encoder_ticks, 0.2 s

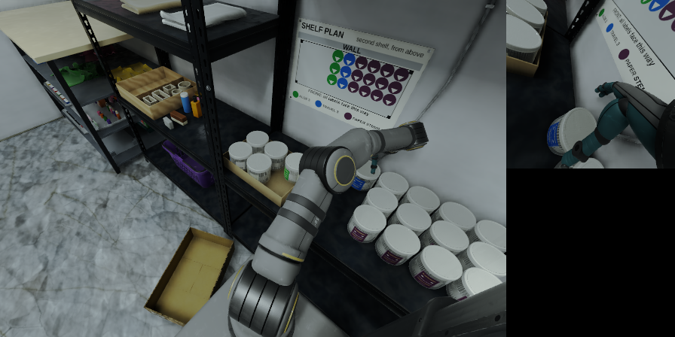R joints 75 59 -42 56 74 66 -81, 101 -591 673, 0 0 -100, 75 -66 0, 81, tips 13 -24 95, 18 103 96, 3 103 97. Torso joints 272. Base. Head -48 47. Camera -7 98 1244, 46 -51 -73, -74 -67 0
2897,2716,1565,2688,2891,2801,1125,81,13,-24,95,18,103,96,3,103,97,272,0,0,2048,1507,2579

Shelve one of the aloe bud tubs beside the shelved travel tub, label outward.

2788,2625,1537,2836,2874,2728,1166,81,12,-24,95,18,103,96,3,103,97,272,0,0,2048,1506,2579
